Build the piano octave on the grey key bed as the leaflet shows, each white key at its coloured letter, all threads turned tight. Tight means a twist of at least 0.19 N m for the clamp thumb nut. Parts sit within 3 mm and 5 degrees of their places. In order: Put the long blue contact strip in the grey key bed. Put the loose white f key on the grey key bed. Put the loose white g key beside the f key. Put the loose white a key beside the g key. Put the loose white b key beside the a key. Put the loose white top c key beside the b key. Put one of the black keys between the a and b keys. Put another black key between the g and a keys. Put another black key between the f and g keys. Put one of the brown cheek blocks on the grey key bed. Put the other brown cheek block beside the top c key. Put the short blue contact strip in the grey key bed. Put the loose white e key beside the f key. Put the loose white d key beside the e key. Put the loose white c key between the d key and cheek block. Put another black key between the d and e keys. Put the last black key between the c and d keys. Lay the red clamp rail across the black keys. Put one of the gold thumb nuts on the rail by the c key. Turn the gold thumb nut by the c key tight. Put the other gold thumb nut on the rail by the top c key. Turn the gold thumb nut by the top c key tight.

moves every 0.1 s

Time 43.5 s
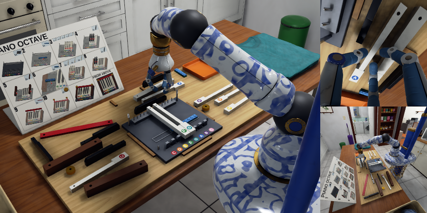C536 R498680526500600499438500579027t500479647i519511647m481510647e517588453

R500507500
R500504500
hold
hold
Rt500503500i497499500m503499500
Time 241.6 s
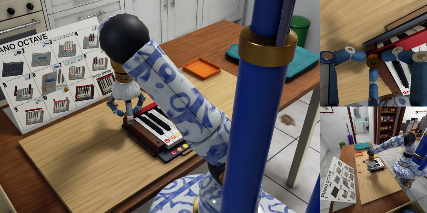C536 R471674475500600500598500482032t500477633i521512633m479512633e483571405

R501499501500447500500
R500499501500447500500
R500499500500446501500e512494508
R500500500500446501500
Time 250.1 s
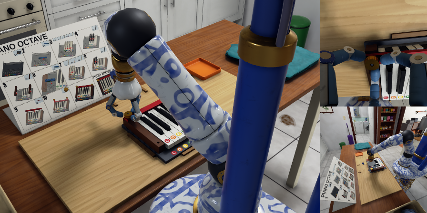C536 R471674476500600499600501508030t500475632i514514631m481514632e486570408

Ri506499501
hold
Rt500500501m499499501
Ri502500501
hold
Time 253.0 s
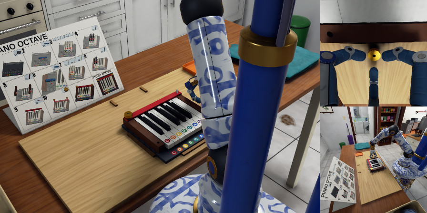C536 R537680500500600500483500599033t500476633i521513633m479513633e522568436

R500512502
R500513502500499501500
R500511500
R501508499500500500500
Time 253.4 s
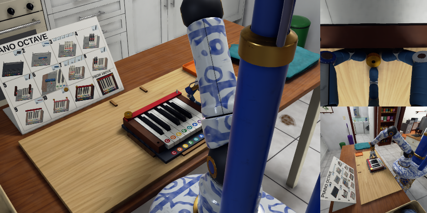C536 R537686501499600500482500598033t500476633i521513633m479513633e523571439

R500504500
hold
R500501500
Rt500503500i498498500m502498500
Rt500505500i496497500m507495500
Rt500505500m504497500
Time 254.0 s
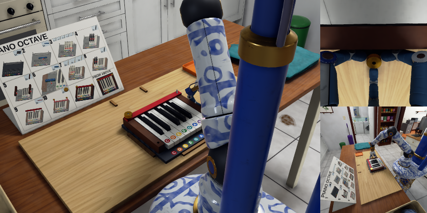C536 R537686501500600499482501598031t500477633i520512633m480512633e523571440

Rt500504500i495497500m505497500
Rt500501500i499500500m504498500
Rt500500499i497499498m503499498
Rt500501498i496498497m503498497
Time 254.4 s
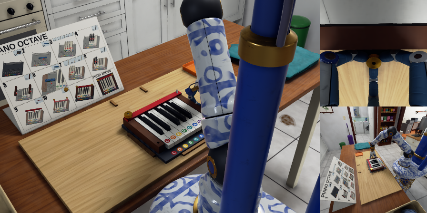C536 R537686501500600500482500598023t500480632i517510633m485509633e523571440

Ri497498498m502499498
Rt500501499i498499499
hold
hold
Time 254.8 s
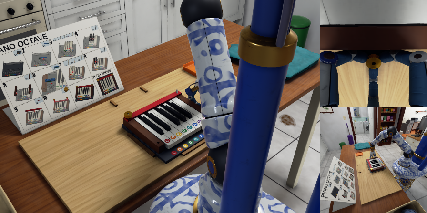C536 R537686501500600500482500598022t500480632i517510632m485508632e523571440

R500495500
R499490500500499500500
R498484500500495500500e497494493
R497479501500490500500
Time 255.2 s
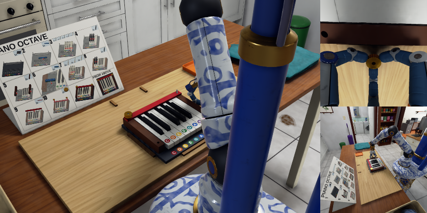C536 R537681501500600500477500597022t500480632i517510632m485508632e522570438

R495476502500482500500
R493476503500474500500
R490481503500467500500i498498499
R488485503500462500500i498497498
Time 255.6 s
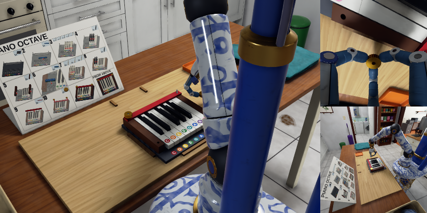C536 R533672502500600500438500579022t500480632i517510632m485508632e524566434

R488488504500458500500
R488492504500457500500i497498498
R487495504500458500500
R487497504500458500500
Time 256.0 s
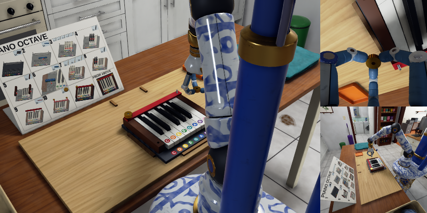C536 R527669504500600500403500525022t500480632i517509632m485508632e527565433

R487498504500457500500
R487499504500457500500
R488500504500458500500m502499499
R488500504500457500500
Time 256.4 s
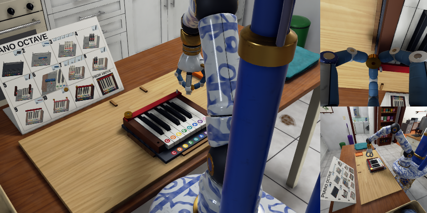C536 R522668506500600499408500460022t500480632i517509632m485508632e529566435

R487500504500457500500
R487500504501458500500
R487500503501458500500
R488499503500458500500
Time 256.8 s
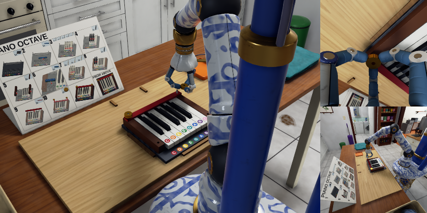C536 R516668508500600500452500412022t500480632i517509632m485508632e531567437

R488499504500460500500
R490500504500465500500e500504505
R491500503500471500500
R493501501500478500500
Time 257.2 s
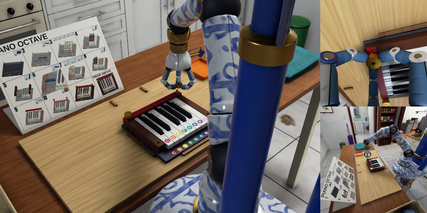C536 R512669510500600500500500400022t500480632i517509632m485508632e532569439

R496502501500484500500
R497502501500490501500
R498501500500496501500i498499499
R500500500500499500500t500501500m501499499
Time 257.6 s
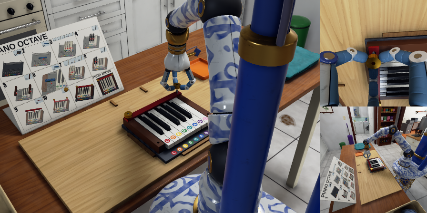C536 R511669510500600500513500401022t500480632i517509632m485508632e533570440

hold
hold
R500501500e504501501
R500503500e506502502
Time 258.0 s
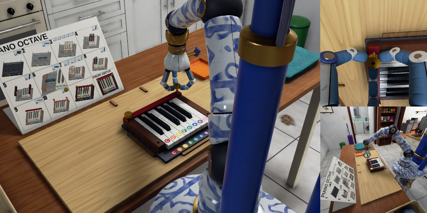C536 R511670510500600500513500401023t500480632i517509632m484508632e533570440

R501505499e505502502
R500505499501499500500e505502502
R500505500
R500505500500500500500
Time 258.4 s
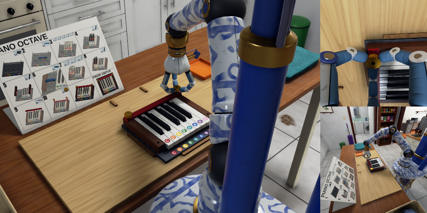C536 R511672510500600501514501401023t500480632i517509632m484508632e535571441

R500504500
R500503500
R500503500
hold
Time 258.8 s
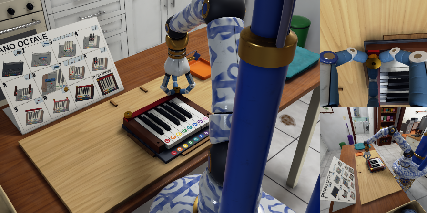C536 R511674510500600500513500401022t500480632i517509632m484508632e535572442

Ri499498499
R500500500
Rt500501499
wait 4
R500500500500525500500i497498499m502498499
R500500500500549500500t500504498i495496497m505497497
R500500501500557500500t500505498i493496496m507495496
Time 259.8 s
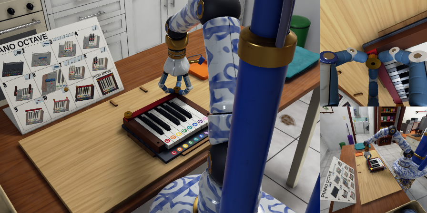C536 R511674510500600500476500403022t500480632i517508632m485508632e533571441

R500500501500557500500t500506497i492496495m507495495
R500499501500557500500t500506497i491496495m508494495
R500499501500558500500m509494494
R500500501500557500500t500506497i491495495
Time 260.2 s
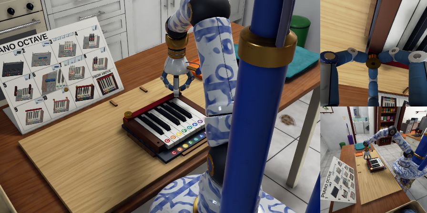C536 R511674510500600500406500466020t500481632i517508631m485507632e527571440

R500500500500558500500
R500499500500558500500
R500499500499557500500
R501500500499557500500
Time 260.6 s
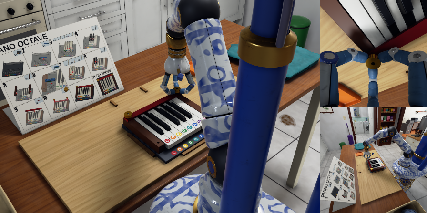C536 R511674510500600499414501551020t500481632i516508632m485507632e521572440

R501500500500557500500
R500499500500558500500e483502496
R500500500500558500500
R500500499500557500500
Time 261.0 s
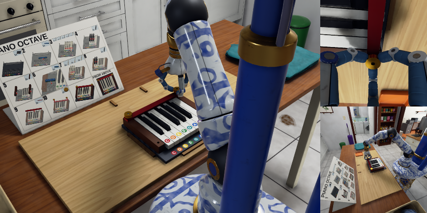C536 R511674510499600499486501599020t500481632i516508632m485507632e514573439

R500499499500557500500
R500500499500557499500
R500500499500557499500
R500500499500558500500
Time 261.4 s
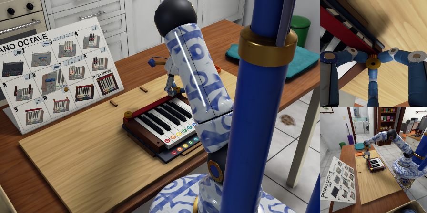C536 R512674510499600499567501574020t500481632i516508632m485507632e508575438

R499500499500558500500
R499500499500557500500
R499500499500557500500e482509496
R499500500500558499500
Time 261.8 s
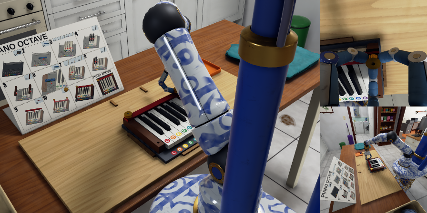C536 R512674510499600500600501496020t500481632i516508632m485507632e501578436

R499500500500557499500
R499500500500557500500
R499500500500558500500t500505497i494496496m506495496
R499500500500558499500t500502499i498499499m502498499
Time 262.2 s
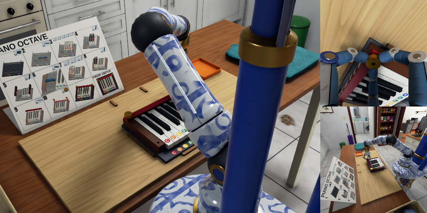C536 R511674510500600501568501427020t500481632i516508632m485508632e495582435

R499500500500553499500t500499500i500501500m499500500
R499500501500533500500t500499500i500501500m499501500
Rt500498500i501501500m498501500
Rt500497500i501501500m498501500
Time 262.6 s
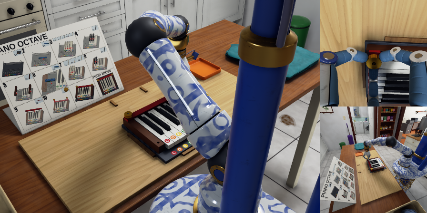C536 R511674510500600501523501403025t500479632i519509632m483509632e491585435

Rt500496500i502501500m497501500
Rt500498500i502501500
Ri502501499
Ri501501500m498501500
R500499499500494500500m498501500
